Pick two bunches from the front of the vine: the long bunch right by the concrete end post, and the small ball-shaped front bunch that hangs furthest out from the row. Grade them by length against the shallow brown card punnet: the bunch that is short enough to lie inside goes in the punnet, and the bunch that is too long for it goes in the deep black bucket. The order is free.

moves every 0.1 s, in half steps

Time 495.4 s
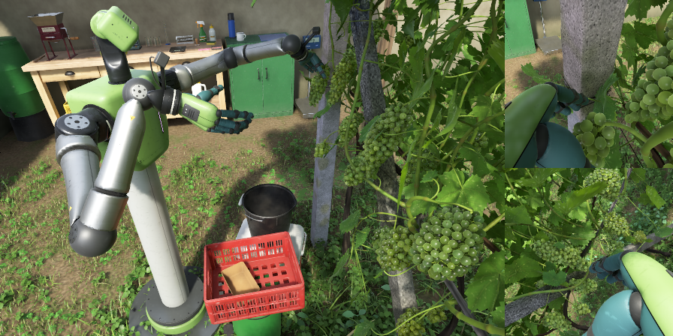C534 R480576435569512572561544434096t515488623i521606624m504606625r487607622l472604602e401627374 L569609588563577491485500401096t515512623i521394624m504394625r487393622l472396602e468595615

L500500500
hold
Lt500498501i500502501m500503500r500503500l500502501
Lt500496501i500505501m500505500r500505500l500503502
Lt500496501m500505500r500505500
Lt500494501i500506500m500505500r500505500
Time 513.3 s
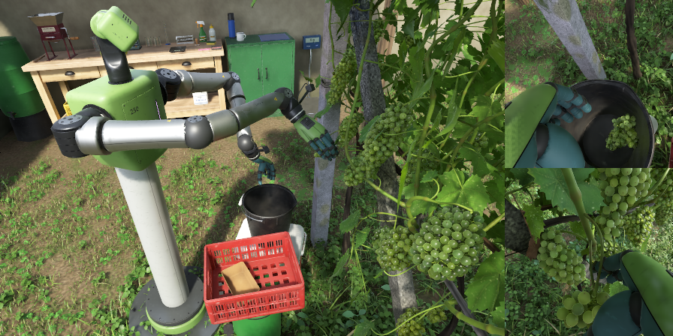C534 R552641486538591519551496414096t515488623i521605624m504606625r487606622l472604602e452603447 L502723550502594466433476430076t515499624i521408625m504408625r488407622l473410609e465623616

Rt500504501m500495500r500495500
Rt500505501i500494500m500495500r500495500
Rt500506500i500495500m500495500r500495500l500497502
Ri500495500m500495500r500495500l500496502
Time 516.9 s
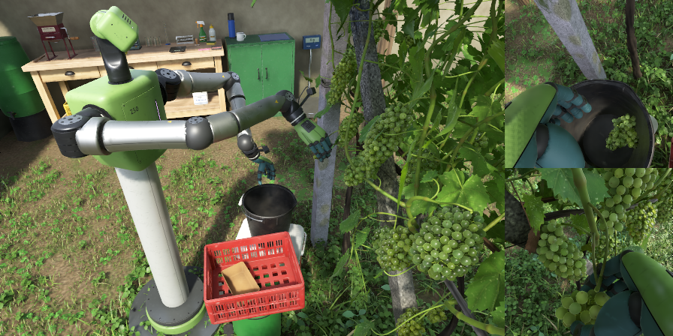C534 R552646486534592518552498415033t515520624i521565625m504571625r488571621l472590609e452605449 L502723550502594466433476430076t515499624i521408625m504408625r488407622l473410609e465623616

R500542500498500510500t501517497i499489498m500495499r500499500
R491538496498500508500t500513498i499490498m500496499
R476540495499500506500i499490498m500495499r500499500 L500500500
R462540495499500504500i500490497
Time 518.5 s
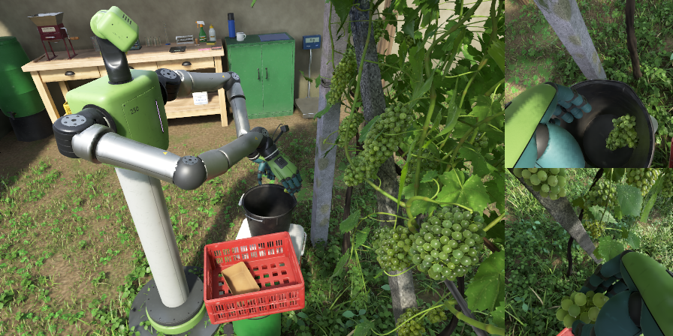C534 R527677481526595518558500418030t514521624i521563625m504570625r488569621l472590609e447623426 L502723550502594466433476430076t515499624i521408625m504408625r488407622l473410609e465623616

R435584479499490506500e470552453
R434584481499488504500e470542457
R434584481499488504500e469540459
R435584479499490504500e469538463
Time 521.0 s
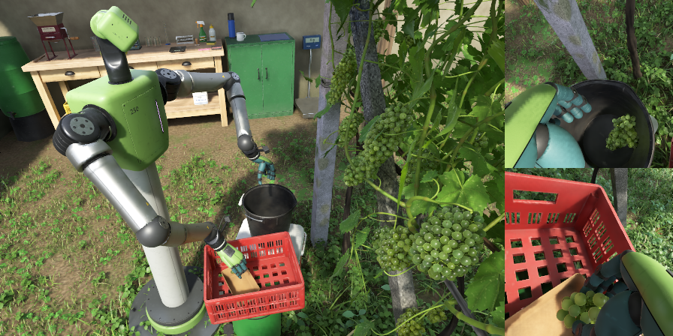C534 R470773465507598519580506441030t513521624i521563625m504570625r488569621l472590609e415666415 L502723550502594466433476430076t515499624i521408625m504408625r488407622l473410609e465623616

R498598502t501517497i500489497r500499500
R498592500t502519496i499488496m500495499
R500582500r500498500
R500564500t503520495i499487496m500493498
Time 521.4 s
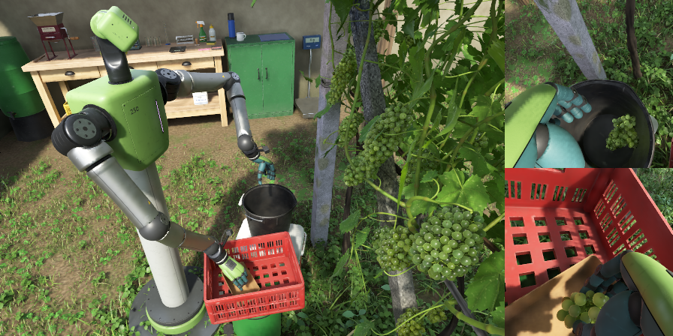C534 R469792465508598519580506441030t513521624i521562625m504570626r488569621l472590609e408677432 L502723550502594466433476430076t515499624i521408625m504408625r488407622l473410609e465623616

R500550500
R502538500t502514497i500490497m500495498
R502528500m500495499
R500516500
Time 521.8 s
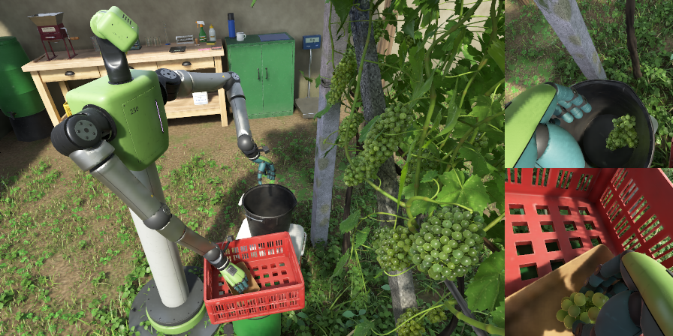C534 R469800465508598520580505441030t513521624i521562626m504569626r488568622l472590609e406680448 L502723550502594466433476430076t515499624i521408625m504408625r488407622l473410609e465623616

R498506500t502516497i499490497
Rt502515497
hold
Rt501511498i500492498m500497499
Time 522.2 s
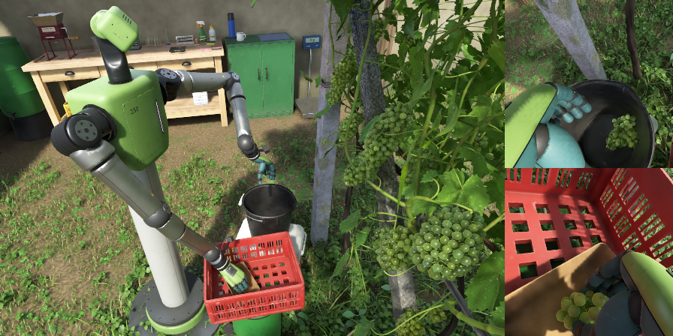C534 R469800465508598519580505441030t513521624i521562626m504569626r488568622l472590609e405681450 L502723550502594466433476430076t515499624i521408625m504408625r488407622l473410609e465623616

Rt500504500i500497500m500499500r500499500
Rt500499500i500501500m500501500r500501500
Rt500499500m500501500r500502500l500501499
Rt500499500i500502500m500502500r500503500l500502499
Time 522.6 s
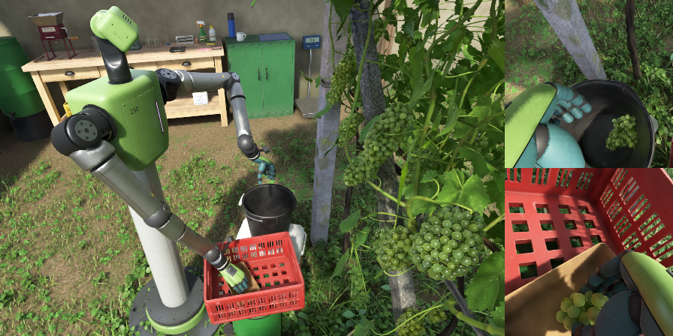C534 R469800465508598519580505441033t513519624i521564626m504570626r488569622l472589609e405681450 L502723550502594466433476430076t515499624i521408625m504408625r488407622l473410609e465623616

Rt500498500i500503500m500503500r500503500l500503499
Rt501495500i500508500m500506500r500506500l499507497
Rt501489500i500518499m500510499r500511500l500510496
Rt502486500i500521499m500514499r500515500l500512494
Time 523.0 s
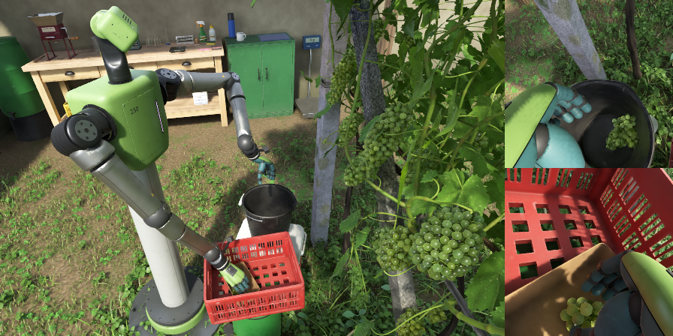C534 R469800465508598519580505441051t514511625i521576626m504579626r488578622l473595607e405681450 L502723550502594466433476430076t515499624i521408625m504408625r488407622l473410609e465623616

Rt501484500i500520500m500516500r500517500
Rt501491500m500511500l499507496
Rt501497500
R500498500t500501500
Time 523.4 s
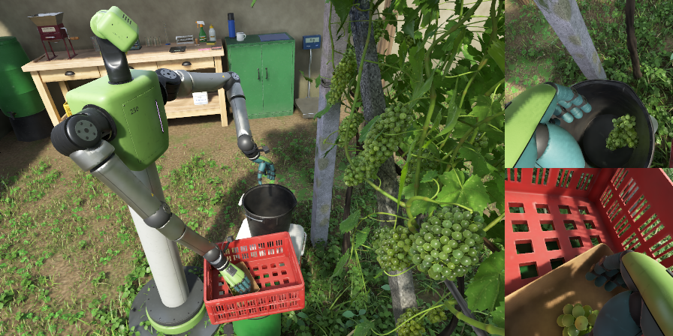C534 R469800465508598519580505441076t515500625i521592626m504592626r487592622l473601604e405681450 L502723550502594466433476430076t515499624i521408625m504408625r488407622l473410609e465623616

R500480500t500502500e497500444
R500458500l499502499e500494408
R503436496l500501499
R500424500l499500500
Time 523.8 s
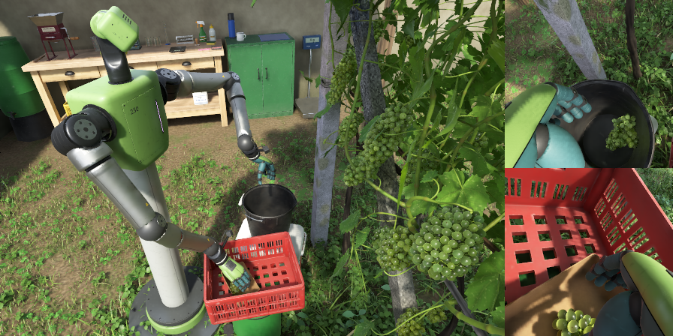C534 R469790465508598519580505440075t515502625i521592626m504592626r487593622l473601604e405679434 L502723550502594466433476430076t515499624i521408625m504408625r488407622l473410609e465623616

R500412500l500499500
R500406500l500499500e510464416
R498404500l500499500e512462427
R496406499l499500500e508462436
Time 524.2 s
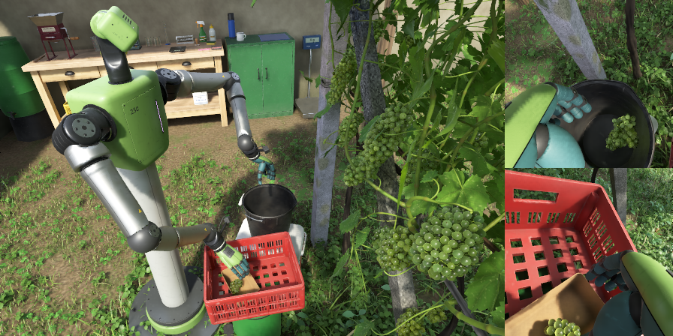C534 R469769465508598519580505441075t515502625i521592626m504592626r487593622l473595607e406672415 L502723550502594466433476430076t515499624i521408625m504408625r488407622l473410609e465623616

R492406498l499500500e505464442
R488406498l499500500e503464445
R478406496l500499500e496466448
R468410496e491468451
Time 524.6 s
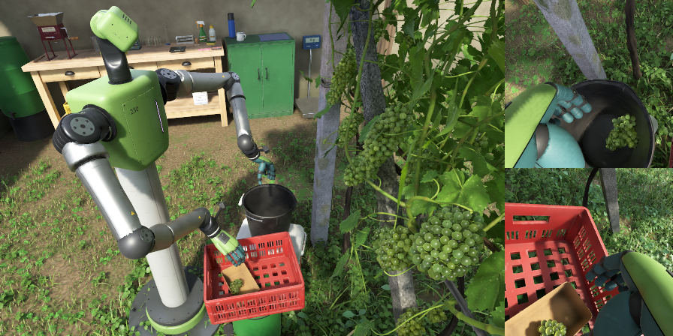C534 R465748465508598519580505441075t515502625i521592626m504592626r487593622l473592608e406664403 L502723550502594466433476430076t515499624i521408625m504408625r488407622l473410609e465623616

R456418493e485472452
R449428492e480476457
R462456495
R484486499
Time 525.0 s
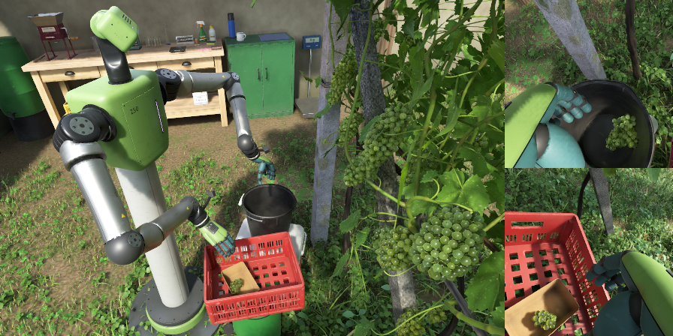C534 R457735463508598519580505441075t515502625i521592626m504592626r487593622l473590609e403659395 L502723550502594466433476430076t515499624i521408625m504408625r488407622l473410609e465623616

hold
R500502500
hold
hold
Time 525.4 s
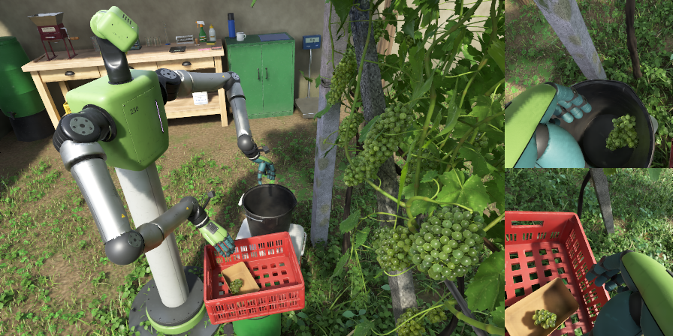C534 R457736463508598519580505441075t515502625i521592626m504592626r487593622l473590609e403659394 L502723550502594466433476430076t515499624i521408625m504408625r488407622l473410609e465623616

hold
hold
hold
hold
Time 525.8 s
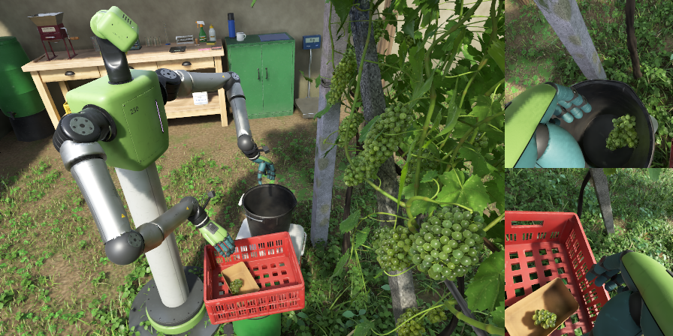C534 R457736463508598519580505441075t515502625i521592626m504592626r487593622l473590609e403659394 L502723550502594466433476430076t515499624i521408625m504408625r488407622l473410609e465623616

done
